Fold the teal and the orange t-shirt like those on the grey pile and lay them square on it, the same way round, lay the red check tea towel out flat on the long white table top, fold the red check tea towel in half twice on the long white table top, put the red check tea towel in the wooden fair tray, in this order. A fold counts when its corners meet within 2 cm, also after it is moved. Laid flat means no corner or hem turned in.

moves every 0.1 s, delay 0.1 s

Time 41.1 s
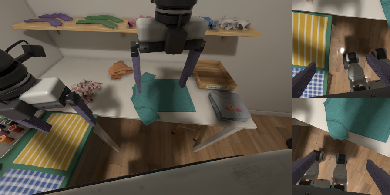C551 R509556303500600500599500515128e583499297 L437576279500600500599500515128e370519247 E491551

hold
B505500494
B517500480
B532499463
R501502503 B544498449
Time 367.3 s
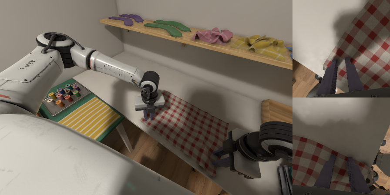C549 R573623265500600501455501411030e626542214 L500623314500600500599500515020e430534325 E524549

R504503496
hold
hold
hold
R503503497
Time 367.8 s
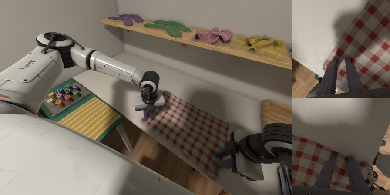C549 R573623264500600501455501411030e626542212 L500623314500600500599500515020e430534325 E524549

R505503497
R505503498
R505502499
R504499499e501495498 L501499500
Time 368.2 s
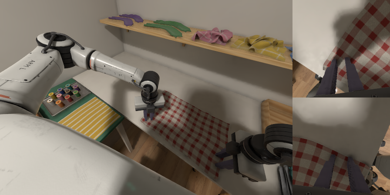C549 R575623264500600500455500411030e626542211 L500623314500600500599500515020e430534325 E524549

R503494499 L500494500
R501485502 L498485500
R500478504500499500503 L496479500500501500503e494486498
R500481507500496499500e500492504 L495483502500504500500e493487498
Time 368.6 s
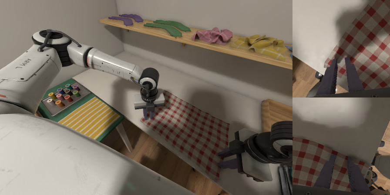C549 R575619264500600500455500411030e627539210 L500619314500600500599500515020e428532324 E524549

R500487510500493498504 L494490503500508500506
R500488514501490497500 L492493504500511500500
R500488516501488497500 L491494504500514500506
R500485519501487496500 L491491505500515500500
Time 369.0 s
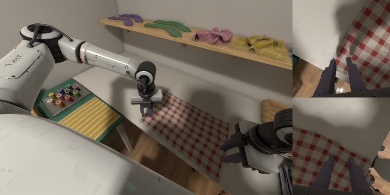C549 R575613269503600501466502406034e626537214 L497615315500600500600500502030e425529324 E524549

R499484520501486496503 L489491505500516501504
R500483520501486496500 L489491506500517500500
R500484520501486496500 L490490505500516500503
R500485519501487496500 L490491505500515500500
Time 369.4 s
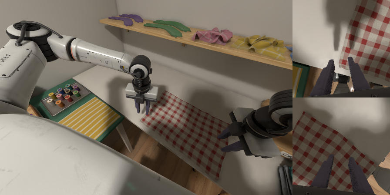C549 R575606278509600504487505401037e624534222 L492610318501600500597499477037e419527322 E524549

R500486518501488496500 L491492505500514500500
R500488515501490497500 L492493504500512501500
R500491512501492498503 L494495503500510501500
R501495506501495499500 L496497502
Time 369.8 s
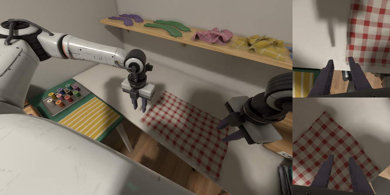C549 R575600285513599507504506400037e622531228 L489607320500600500591500458037e415526321 E524549

R500498502 L499499501500501500503
L500500500
hold
hold
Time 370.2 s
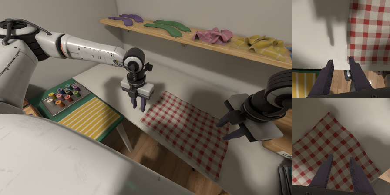C549 R575599286513599508507507401040e621530229 L488606320500600500590500456040e414526320 E524549

hold
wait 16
R499500503500499499500 L502503497500498500500
R498500506500497499500 L503507495500494499500
R498501508500496499500 L504511493500492499500
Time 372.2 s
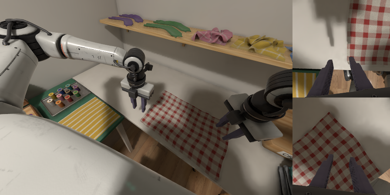C549 R575599286514599508508507401040e621530230 L488607320500600500590500457040e414526321 E524549

R497501509500496499500 L504512492499490499497
R497501509500496499500 L504513492499489499500e504503502
R497500510501496499500 L503513492500488499500
R496500511501495499500 L502513493500488499500
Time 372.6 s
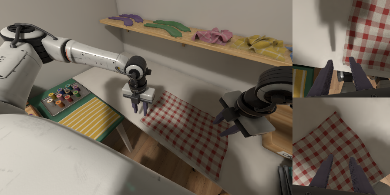C549 R574600290515599509514507401040e619530233 L490612316501600499596498471040e416528321 E524549

R496501512500494499500 L501514494500488499500
R496501513500494499500 L500513495500488499500
R495501513501494499500 L499512495500490499500
R495500514501494499500 L498511497500493499500
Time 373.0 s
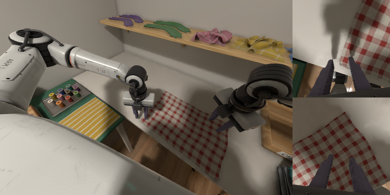C549 R572600295515598510522507403040e617530237 L491619314503600500599497489037e417532322 E524549

R495500515501493498497 L497510498500495499500
R495501515501493498497 L496508499499496500500
R495501514501493499500 L496506499500497500500
R495501515501493499500 L495503499500498500500
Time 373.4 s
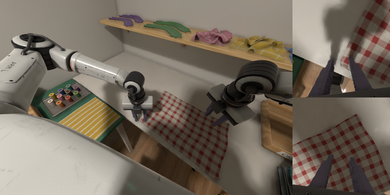C549 R570601301517598513532507406040e614530242 L489623313504600500600496498037e416534321 E524549

R495501516501493498500 L494501499
R495501516500493498500 L493501500
R495501516500493499500 L493501499
R495500516501493499500 L494501499
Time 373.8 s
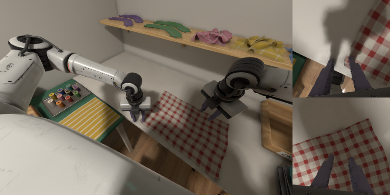C549 R568601308517597515542507410037e611531246 L487624312504600500600496499037e413534321 E524549

R495500515501492498500 L494501500
R495501515501492498500 L495502500
R494501516501493498500 L496502499
R495501516501493499500 L498502499
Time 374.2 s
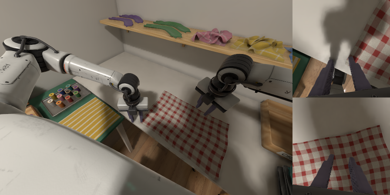C549 R566601315518597518553506415037e608531251 L484624312504600500600496499037e411535320 E524549

R495501515500493499500 L498502499
R495501515500493498500 L498500499
R494501515501493498500 L498496499
R495500514501494499500 L499489500
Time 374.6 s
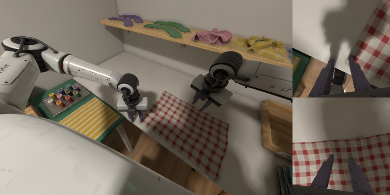C549 R563602322518596520561505421037e604531255 L484624312504600500600496499037e410535319 E524549

R496500513501494499500 L501484500500501500500
R496500512501494499500 L503485501500506501500
R496501512501494499500 L505489503500511501500
R497501512501495499500 L508489504500515501500e508490503
